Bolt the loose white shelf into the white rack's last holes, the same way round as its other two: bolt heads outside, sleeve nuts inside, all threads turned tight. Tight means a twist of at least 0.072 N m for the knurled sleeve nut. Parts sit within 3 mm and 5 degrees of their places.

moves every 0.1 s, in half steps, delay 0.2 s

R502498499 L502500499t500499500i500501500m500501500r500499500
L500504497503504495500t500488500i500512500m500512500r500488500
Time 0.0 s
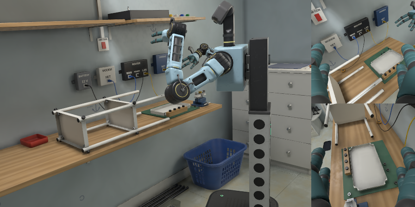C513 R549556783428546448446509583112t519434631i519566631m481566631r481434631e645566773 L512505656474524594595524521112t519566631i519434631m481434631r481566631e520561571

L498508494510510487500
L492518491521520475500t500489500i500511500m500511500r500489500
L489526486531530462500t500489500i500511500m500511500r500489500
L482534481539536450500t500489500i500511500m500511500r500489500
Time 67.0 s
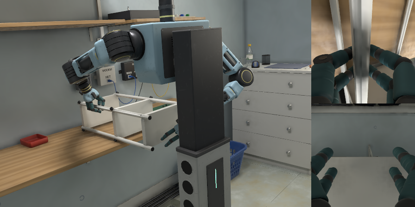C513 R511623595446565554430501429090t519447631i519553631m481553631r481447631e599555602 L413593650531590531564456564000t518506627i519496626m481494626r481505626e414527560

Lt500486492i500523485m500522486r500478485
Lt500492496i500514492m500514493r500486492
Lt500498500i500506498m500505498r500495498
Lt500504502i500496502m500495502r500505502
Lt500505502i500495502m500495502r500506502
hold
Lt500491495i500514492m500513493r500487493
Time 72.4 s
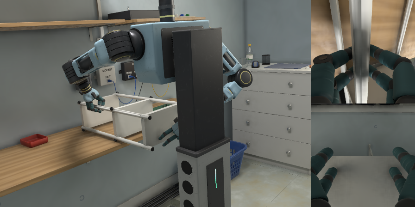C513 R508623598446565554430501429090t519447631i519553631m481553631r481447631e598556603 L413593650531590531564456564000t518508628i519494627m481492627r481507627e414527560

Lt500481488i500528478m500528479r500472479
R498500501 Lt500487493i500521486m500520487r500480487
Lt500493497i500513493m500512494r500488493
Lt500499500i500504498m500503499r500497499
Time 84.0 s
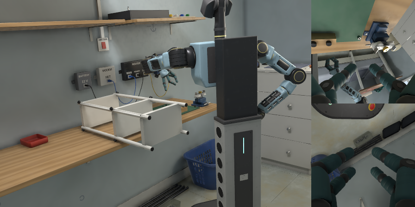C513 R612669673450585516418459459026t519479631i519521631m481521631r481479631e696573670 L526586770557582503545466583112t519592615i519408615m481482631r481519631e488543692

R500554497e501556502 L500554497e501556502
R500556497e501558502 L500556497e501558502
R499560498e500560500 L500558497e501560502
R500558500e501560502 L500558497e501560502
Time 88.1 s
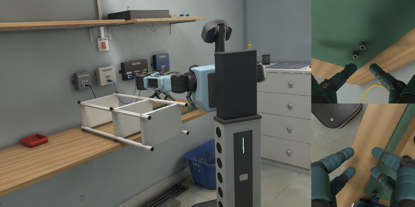C513 R551610738500600493411503545026t519479631i519521631m481521631r481479631e626570734 L504616778508593537402500520112t519592615i519408615m481482631r481519631e477564683

R455484537522512495500
hold
hold
hold
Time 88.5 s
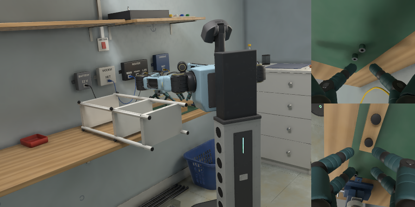C513 R542607746505600505415502552026t519479631i519521631m481521631r481479631e614563730 L504617777508593537402500520112t519592615i519408615m481482631r481519631e477564683

hold
hold
hold
hold
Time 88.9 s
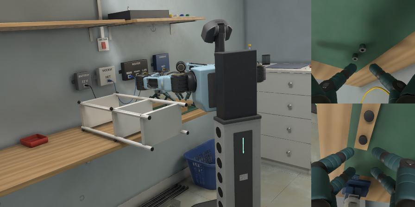C513 R541607747505600507415500553026t519479631i519521631m481521631r481479631e614563730 L504617777508593537402500521112t519592615i519408615m481482631r481519631e477564683

hold
L504498499
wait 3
R502508499 L503506497
R502518499 L503518497
R502534499 L503532497
R502544499 L503542497
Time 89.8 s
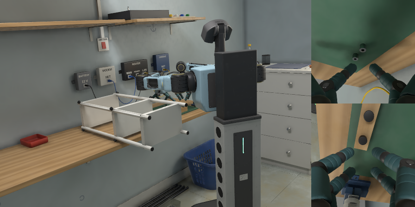C513 R541608747505600507415500553026t519479631i519521631m481521631r481479631e614564730 L504617778508593537402500521112t519592615i519408615m481482631r481519631e478564684

R503548497 L503546497
R503542497 L503542497
R503534497 L503534497
R502524499 L503524497
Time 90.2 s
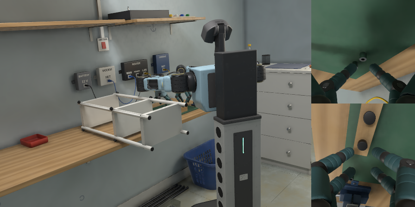C513 R541615747505600507415500553026t519479631i519521631m481521631r481479631e614567730 L504624778508593537402500521112t519592615i519408615m481482631r481519631e478567684

R502514499 L503514497
hold
hold
R503500497
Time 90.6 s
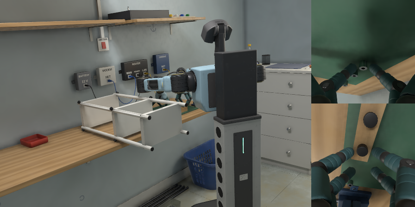C513 R541618747505600507415500553026t519479631i519521631m481521631r481479631e614569730 L504627777508593537402500521112t519592615i519408615m481482631r481519631e478568684

hold
L502498499
Lm500507500r500492500
Lr500492501
Lr500492501
Lm500504500r500492501
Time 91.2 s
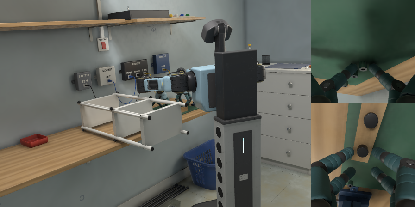C513 R541618747505600507415500553026t519479631i519521631m481521631r481479631e614569730 L504627777508593537402500521112t519592615i519408615m481486631r481514632e478568684

Lm500506500r500490500
L503502497498500501500m500508499r500489498
Lm500511498r500488495
Lm500513496r500494496
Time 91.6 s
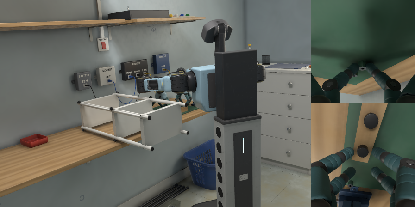C513 R541618747505600507415500553026t519479631i519521631m481521631r481479631e614569730 L504627777508593537402500520112t519592615i519408615m481486633r481511634e478568684

Lm500515493r500499497
L502502499m500514494r500501498
Lm500511494r500500497
Lr500496497
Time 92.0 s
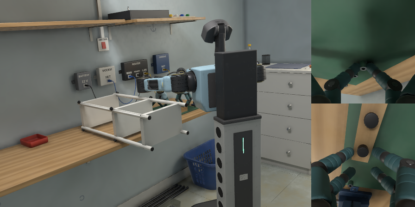C513 R541618747505600507415500553026t519479631i519521631m481521631r481479631e614569730 L504627777507593537402500521112t519592615i519408615m481490631r481515633e478568684

Lm500506496r500491496
Lm500503497r500490496
Lm500501498
Lm500492500r500502500
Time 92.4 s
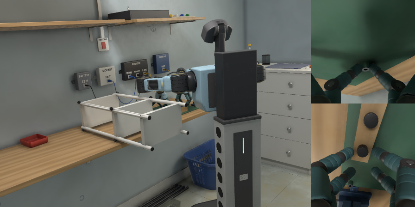C513 R541618747505600507415500553026t519479631i519521631m481521631r481479631e614569730 L504627777507593536402500520112t519592615i519408615m481491630r481516631e478568684

Lm500492499r500506501
Lm500492498r500509502
Lm500493499r500510502
Lm500497501
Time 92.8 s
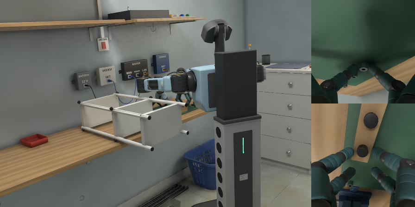C513 R541618747505600507415500553026t519479631i519521631m481521631r481479631e614569730 L504627777508593536402500520112t519592615i519408615m481483629r481519631e478568684

Lm500500501r500504501
Lr500499501
Lr500494500
Lr500490499
Lr500487497
Lr500487496
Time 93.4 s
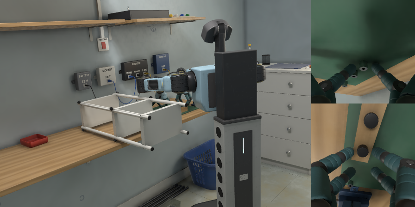C513 R541618747505600507415500553026t519479631i519521631m481521631r481479631e614569730 L504627777507593537402500520112t519592615i519408615m481481629r481520632e478568684

Lr500492496
Lm500500501r500502499
Lm500501501r500509502
Lm500501501r500513503
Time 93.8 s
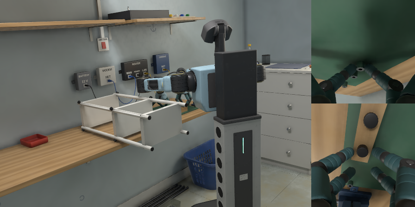C513 R541618747505600507415500553026t519479631i519521631m481521631r481479631e614569730 L504628777507593536402500520112t519592615i519408615m481481629r481509629e478568684

L503498497r500507502
L507500496
L510500497
L510500497r500499500
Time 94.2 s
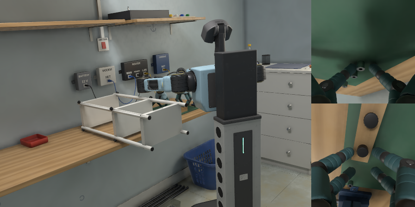C513 R541618747505600507415500553026t519479631i519521631m481521631r481479631e614569730 L504627777508593536402500520112t519592615i519408615m481482630r481519631e478568684

Lr500498500
Lr500497500
Lr500496500
L503500497r500496500
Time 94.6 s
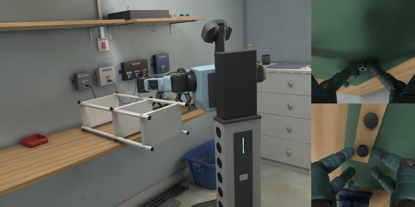C513 R541618747505600507415500553026t519479631i519521631m481521631r481479631e614569730 L505627777507593537402500520112t519592615i519408615m481482631r481519631e478568684

Lr500496499
Lm500507501r500499500
Lr500490499
Lm500507500r500489499
Lm500509499
Lm500511499
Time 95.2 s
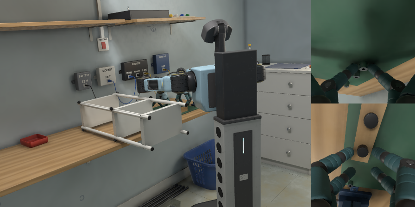C513 R541618747505600507415500553026t519479631i519521631m481521631r481479631e614569730 L505627777508593537402500521112t519592615i519408615m481486632r481513631e478568684

Lm500512498
Lm500515496
Lm500516493
Lm500514494
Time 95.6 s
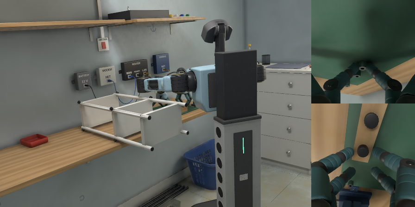C513 R541618747505600507415500553026t519479631i519521631m481521631r481479631e614569730 L505627777508593537402500521112t519592615i519408615m481488633r481512633e478568684

Lm500511495
Lm500508496
Lm500506496
Lm500505496
Lm500505496
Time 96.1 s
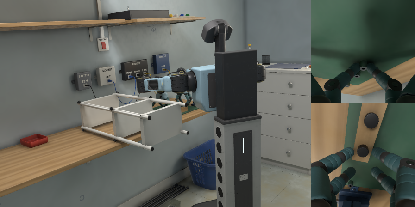C513 R541618747505600507415500553026t519479631i519521631m481521631r481479631e614569730 L505627777508593537402500521112t519592615i519408615m481487632r481512632e478568684

hold
Lm500503500
Lm500506500
Rt500505500i500495500m500495500r500505500 Lm500508500
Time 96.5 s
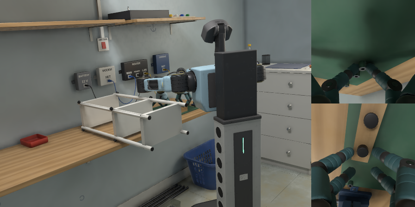C513 R541618747505600507415500553026t519479631i519521631m481521631r481479631e614569730 L505627777507593537402500520112t519592615i519408615m481486631r481512632e478568684

Lm500511498
Rt500505500i500495500m500495500r500505500 Lm500513497
Rt500505500i500495500m500495500r500505500 Lm500515495
Rt500501500i500498500m500498500r500502500 Lm500515493
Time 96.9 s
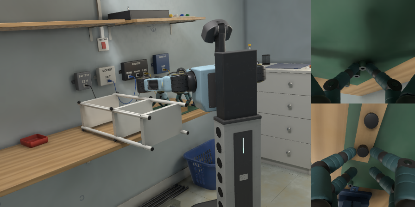C513 R541618747505600507415500553017t519483631i519517631m481516631r481483631e614569730 L505627777508593537402500521112t519592615i519408615m481487633r481512632e478568684

Rt500505498i500491497m500492497r500509497 Lm500512494
Rt500509496i500484493m500486494r500515494 Lm500510495
Rt500512495i500480491m500483492r500517492 Lm500508495
Ri500482492
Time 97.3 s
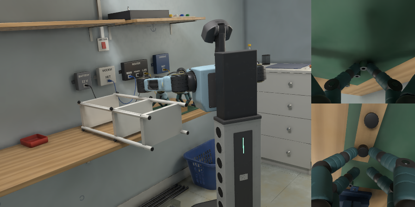C513 R541618747505600507415500553012t519486630i519514631m481507628r481494628e614569730 L505627777508593537402500521112t519592615i519408615m481488632r481513632e478568684

Rt500512496i500481492m500489495r500510495 Lm500508496
Rt500512495
hold
hold
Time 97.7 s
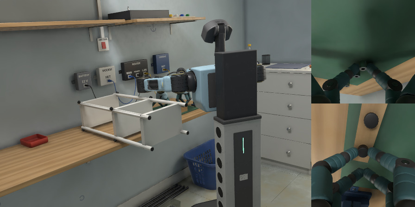C513 R541618747505600507415500553012t519486630i519514631m481506628r481494628e614569730 L505627777507593537402500521112t519592615i519408615m481488631r481512632e478568684

R502494499 L502496499
R502486499 L502490499
R502474499 L502478499
R502460499 L502462499m500502500
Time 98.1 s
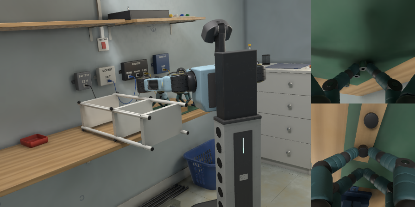C513 R541617747505600507415500553012t519486630i519514631m481506628r481494628e614569730 L505627777507593536402500521112t519592615i519408615m481488631r481513632e478568684

R503446497 L503448497m500503500
R504434499500500503500 L503434497501500502500m500505500e498466501
R509426505497494513500 L503414497500504510500m500508498e504456505
R517424514493488526500e551478521 L505392496499510521500m500511496
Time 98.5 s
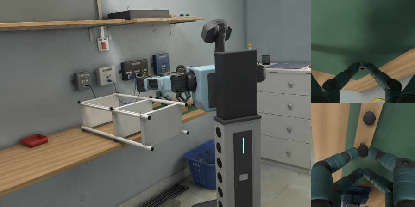C513 R541609747504600507415500553012t519486630i519514631m481506628r481494628e614565730 L505619777507593537402500521112t519592615i519408615m481486633r481511632e478565684

R529422526493478545500 L511374494498520538500m500513494
R541420534493472560500 L515360493495528553500
R549412535497472569500 L515356490494534565500
R554398531505476576500 L514358489493538570500
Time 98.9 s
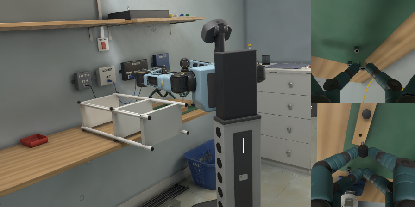C513 R544599750485599504412485545012t519486630i519514631m481506628r481494628e625564734 L506603776496593536405485528112t519592615i519408615m481488632r481513633e480555685

R557380523512482578500 L513366487491538572500
R558370514519488577500i500480491 L510376487489538571500
R553378505522494568500 L509388485489538571500
R544398500519498554500 L506400485487538570500
